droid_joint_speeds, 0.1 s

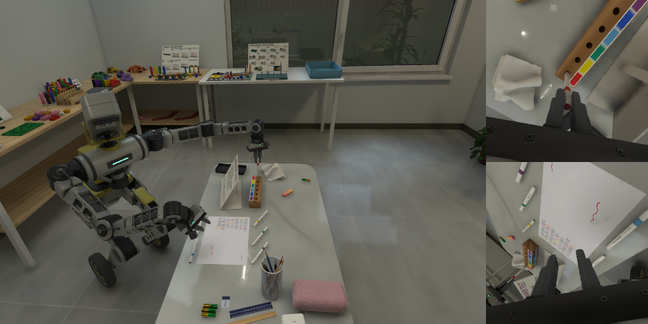R joints 58 -4 -31 62 59 -91 56, 540 79 141, -2 63 -77, -28 -74 -61, 29. L joints 75 74 -61 56 78 -100 -52, 409 619 161, 0 0 -100, -53 -85 0, 10. Torso joints 38. Base. Camera 1241 -480 919, -57 66 -49, 77 63 -4

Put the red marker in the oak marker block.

[0.00, 0.00, 0.00, 0.00, 0.00, 0.00, 0.00, 0.74, -0.02, 0.01, 0.00, 0.01, 0.01, 0.02, 0.01, 1.00, 0.000, 0.000, 0.000, 0.00]
